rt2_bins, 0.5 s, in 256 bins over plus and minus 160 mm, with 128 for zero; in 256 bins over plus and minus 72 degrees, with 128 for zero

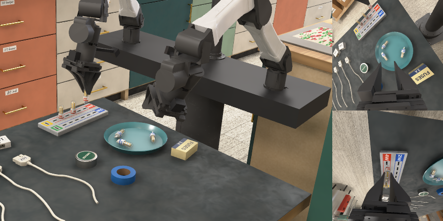R 474 -112 74, 30 0 -95, 6 100 1, 15. L 517 166 129, 5 -51 -86, -84 44 -32, 34. Camera 1528 945 697, -74 -53 -41, -61 79 8

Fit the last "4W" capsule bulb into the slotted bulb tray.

0 128 127 124 127 128 129 219 128 128 128 128 128 128 139
